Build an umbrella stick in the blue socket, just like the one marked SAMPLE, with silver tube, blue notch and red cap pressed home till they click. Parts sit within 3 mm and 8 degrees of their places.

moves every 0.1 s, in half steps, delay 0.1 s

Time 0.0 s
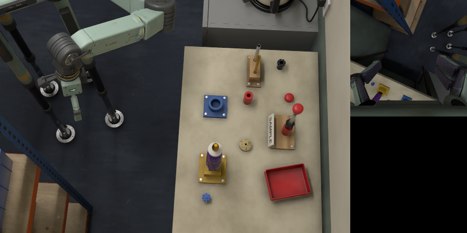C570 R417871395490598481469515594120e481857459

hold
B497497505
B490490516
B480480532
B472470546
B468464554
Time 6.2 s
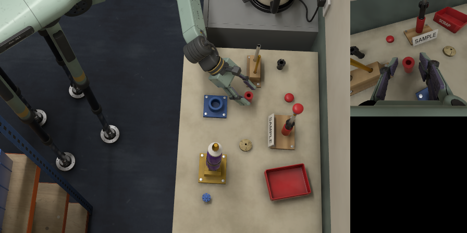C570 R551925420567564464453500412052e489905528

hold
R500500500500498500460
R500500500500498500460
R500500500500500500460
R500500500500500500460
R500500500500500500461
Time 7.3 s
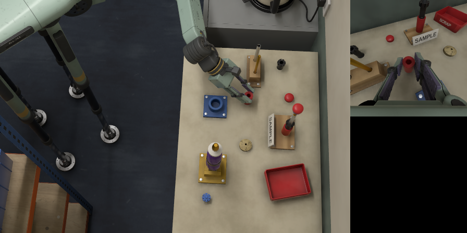C570 R551925420568564464453500412028e489905528

hold
hold
R498486499
R494470499500502500500
R478456495500506500500
R459452493500510500500
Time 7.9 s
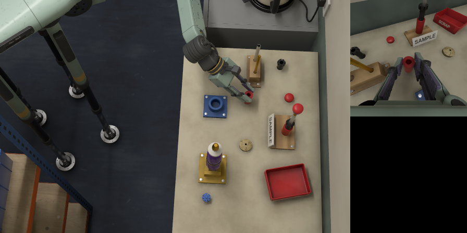C570 R550921420567564464452500412028e490903528

R440444490500512500500
R428440488501512503500
R416456484500510500500
R414482483500506500500
R429506484500504500500
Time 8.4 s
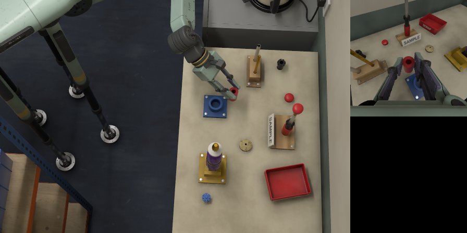C570 R532909417564564457444500417028e490897529

R452514489
R474516494
R487512498500502500500
hold
R498502499
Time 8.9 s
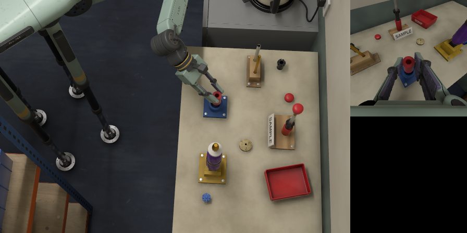C570 R523911415563564456443500418028e490898528

hold
hold
R499510502
R499520502
R499526502
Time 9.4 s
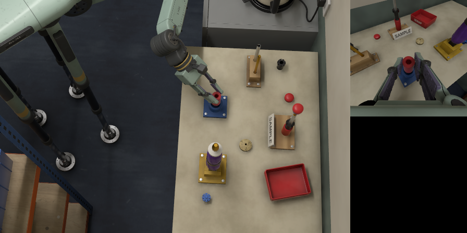C570 R523913415563564456443500418028e490899529

R500526500
R500528500
R500534500
R500534500
R500524500
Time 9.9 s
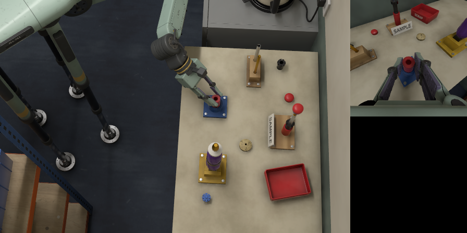C570 R523920415563564456443500418028e489904530

hold
R500504500
hold
hold
R500502500500500500524
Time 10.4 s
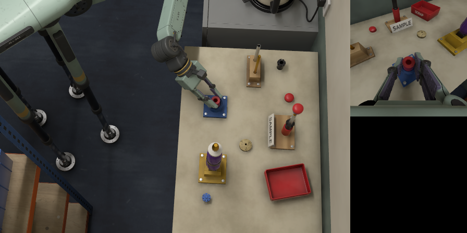C570 R523922415563564456443500418028e489905530

hold
hold
hold
hold
hold
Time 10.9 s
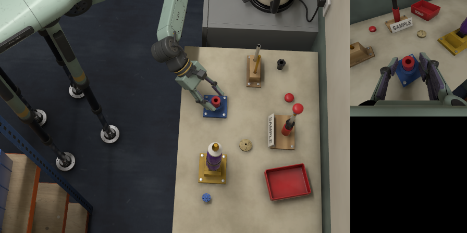C570 R523923415563564456443500418052e489905530

hold
hold
R495476506
R491452513500498500500
R504436536500494500500
R523438557500492500492
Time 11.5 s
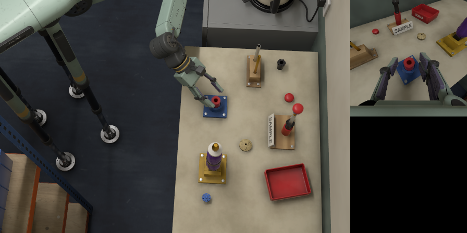C570 R522916417563564456443500418052e489903530

R545450579500490500500
R558466590500488500483
R566480594500484500500
R572490593499480502493
R577498586500474500500
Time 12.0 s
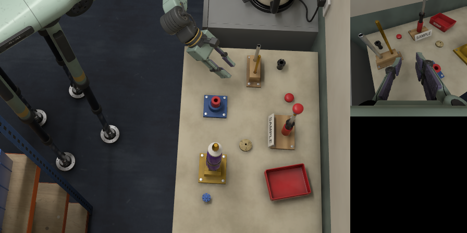C570 R535907438568564464453500412034e483899543

R579502578500472500500
R567506559502478501500
R552506540502484501500
R532506521501490498500
R518506509501494498500
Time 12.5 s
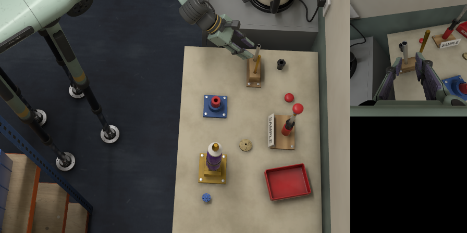C570 R552907454573565477470500405033e480899549

R507504504
hold
hold
hold
R512510495
R522518491
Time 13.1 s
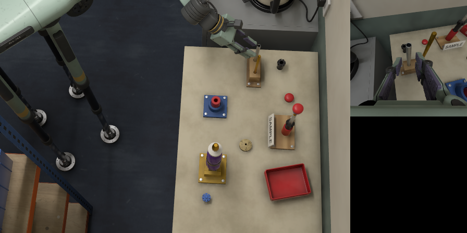C570 R553908455573564478471500404033e480899548

R527522491
R524520492
R519516494
R513512496498500499500
R507506499
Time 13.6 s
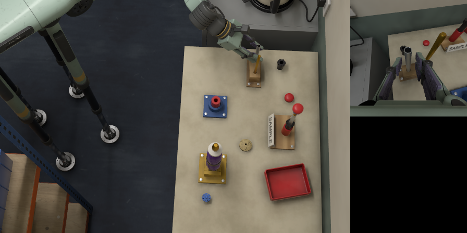C570 R559913453573565478471500404033e482901546

hold
hold
R500500500500500500467
hold
hold
hold
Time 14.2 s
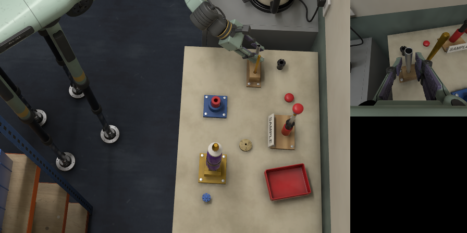C570 R560913452573564478471500404026e482902546

hold
hold
hold
hold
hold
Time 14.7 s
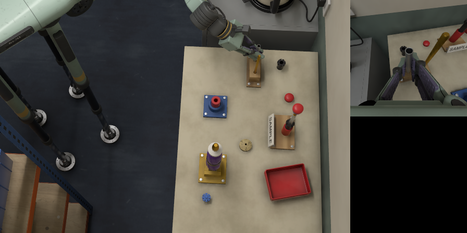C570 R560913452573564478471500404011e482902546

hold
hold
hold
R500476500
R500452500
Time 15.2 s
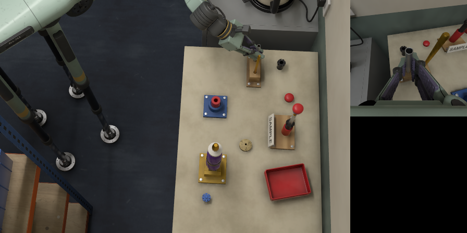C570 R560913452573564478471499404010e482902546

R500440500
R496444500
R479452505500502500500
R461456507500504500500
R441456488500508500500
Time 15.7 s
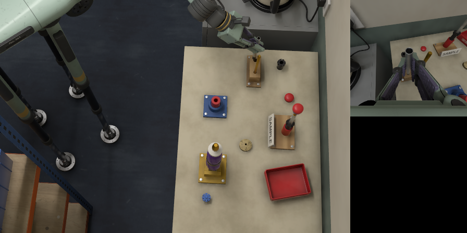C570 R557900453573564477471499404010e483894545

R431456458501508498500
R433468428501510498500
R437484407498512499500e529484443
R442500399500516500500
R443508399500522500500
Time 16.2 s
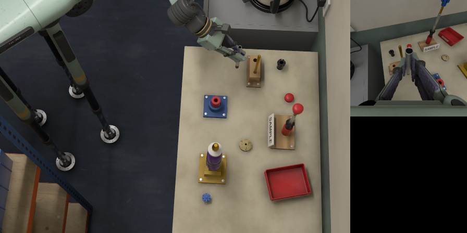C570 R539892436571564470461500408010e487888537

R442510403500526500500
R442516410499526502500
R450518430501522503500
R462516451501516503500
R477512475
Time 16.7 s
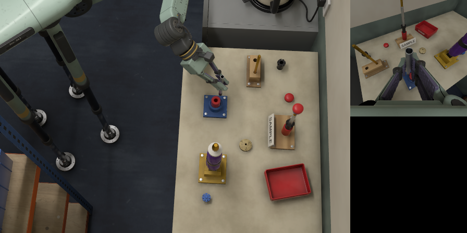C570 R526896416563564457444500417010e491888526

R488510487500504500500
hold
hold
hold
R499506502497500501500
R497512501
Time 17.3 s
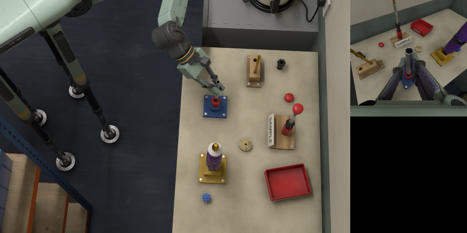C570 R525897414562564456442500418010e491889526

R497518501497500501500
R500520500
R502530501
R500536500
R500534500
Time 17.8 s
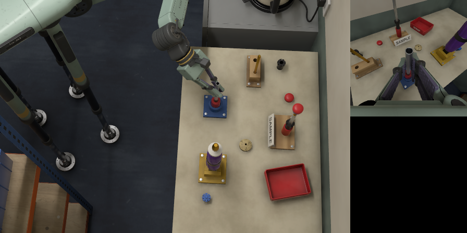C570 R525903414562564455443498418010e491894527

R500524500
R500514500
hold
hold
R500510500
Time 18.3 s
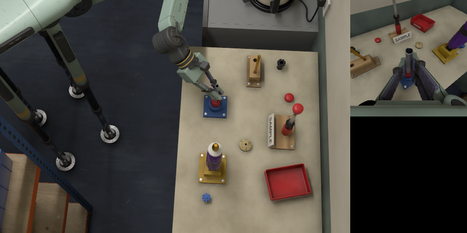C570 R525906414562564455443498418010e490895528

R500514500
R501518498
R503522499
hold
hold
R501508498
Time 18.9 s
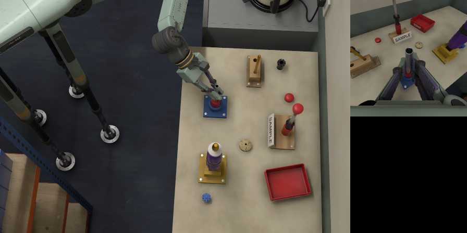C570 R524907414563563454442498418010e490896528

R501494498
R501484498
R500474500
R500480500
hold
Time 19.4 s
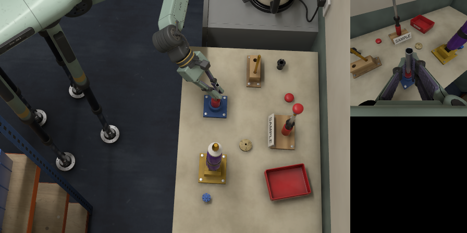C570 R525904414562564455443498418010e491894527

hold
hold
R500512500
R500522500
R500520500
R500510500500500500523
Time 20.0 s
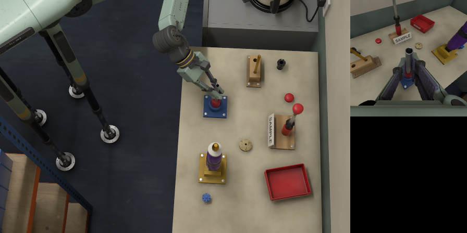C570 R525905414562564455443498418010e491894527

R500504500
hold
hold
hold
hold
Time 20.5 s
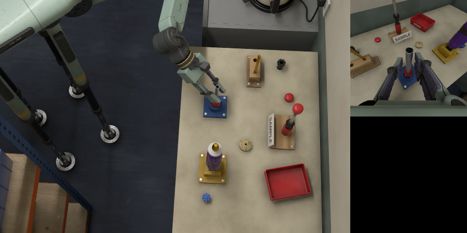C570 R525907414562564455443498418033e491895528

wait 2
R488488510
R475476519
R463476528
R460488538500498500500
R472500564
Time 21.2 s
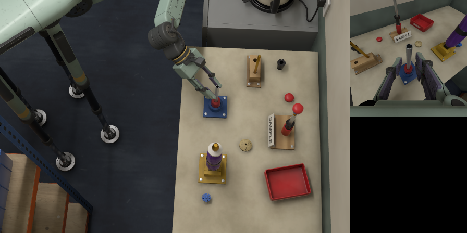C570 R520903417562564455443498418033e490894530

R492512590502498501500
R522520603
R549524599500500500505
R571528590
R583526580502498501509
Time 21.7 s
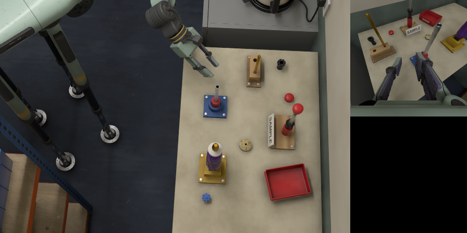C570 R521906439563564456443499418034e479900550

R592522567
R600520560500496500504
R603518545500494500500
R610514536501490498500
R612510519501490498500
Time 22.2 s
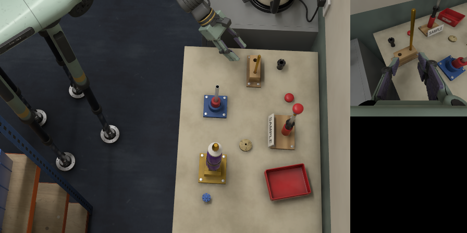C570 R545912456564564457446498416046e472907558

R612510505501490498500
R611514489500490500500
R601520473500492500500
R574528470501494498500
R545532473
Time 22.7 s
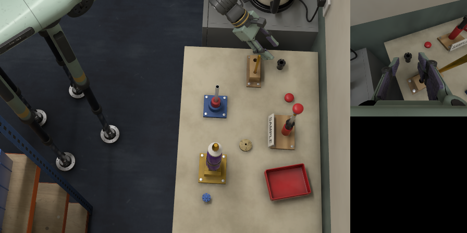C570 R573916456566565463452498412046e481905547

R522526484
R509518491
R502508496498498499500
hold
hold
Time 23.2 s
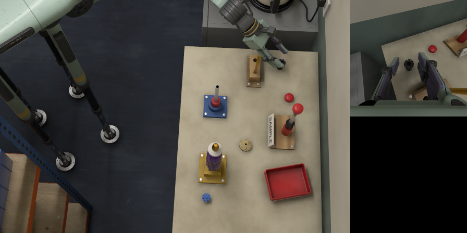C570 R580922453568564464454499411046e483907542

hold
R504514497
R507528495
R508536493
R507534495
R506528496
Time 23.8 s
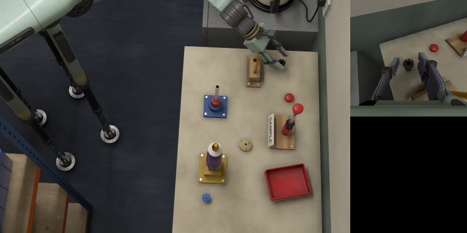C570 R581926452568564464454499411046e483909541

R505518498
R503508499
hold
hold
R498500499500500500460
R498500499500500500460
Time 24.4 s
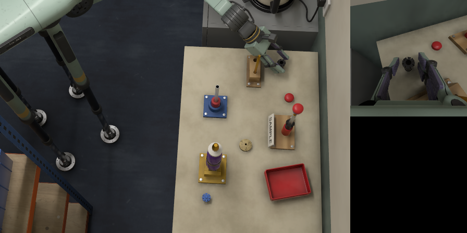C570 R582930451568564464454499411046e483911540

R500500500500500500460
R500500500500500500460
R500500500
hold
hold
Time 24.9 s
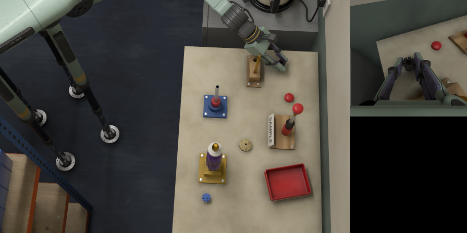C570 R582930451568564464454499411027e483911540

hold
hold
hold
hold
hold
R499484502
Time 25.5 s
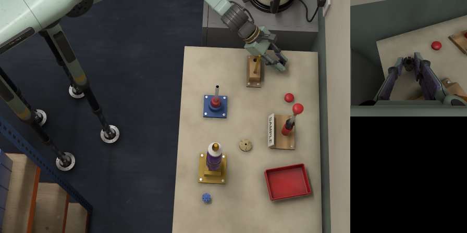C570 R582930451568564464454499411026e483911540

R494464504
R472446511
R452438518502498501500
R435430523502494501500
R422424521501492503500
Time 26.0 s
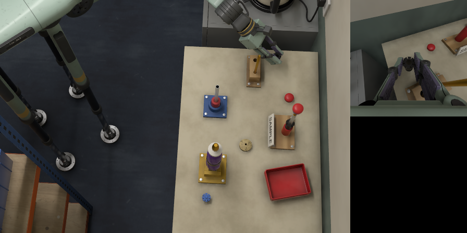C570 R575919454568564465455499411026e482907544

R419422515501490503500
R419420506501490503500
R420420495503492504500
R419420483501494503500
R422422467501498503500e512448481
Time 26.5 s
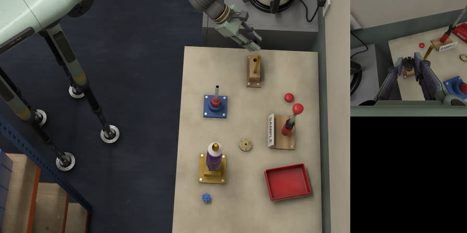C570 R554898456570565471462500408026e479896550

R425428453500504500500e515456474
R427434436500512500500
R432444423500516500500
R440460411500518500500
R446470403498520499500
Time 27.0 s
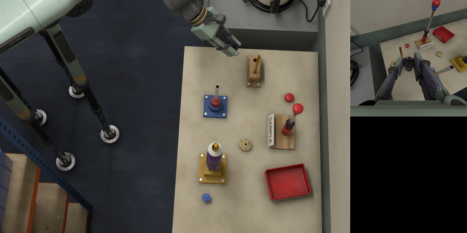C570 R535882441567565466455500411026e483884543

R453484398498520499500
R459496400498518499500
R471506420499512497500
R480512443e515504456
R489512468498504499500e509510478
